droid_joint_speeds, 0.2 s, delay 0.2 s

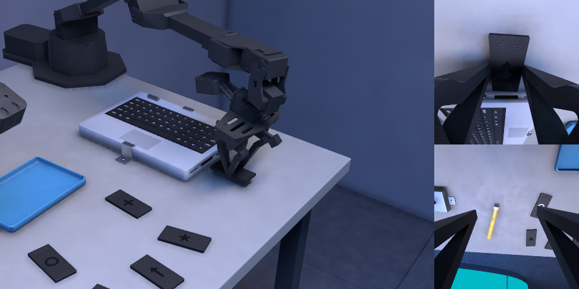R joints 43 14 80 -1 86 44, 376 -178 176, 1 -2 -100, 0 100 -2, 66. L joints 22 60 30 6 102 -166, 562 248 28, -23 -2 -97, -14 -99 5, 33. Camera 938 -631 634, -37 78 -51, 89 46 6

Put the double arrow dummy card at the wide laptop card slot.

[0.00, 0.00, 0.00, 0.00, 0.00, 0.00, 0.00, 0.00, 0.00, 0.00, 0.00, -0.01, 0.00, 0.65]
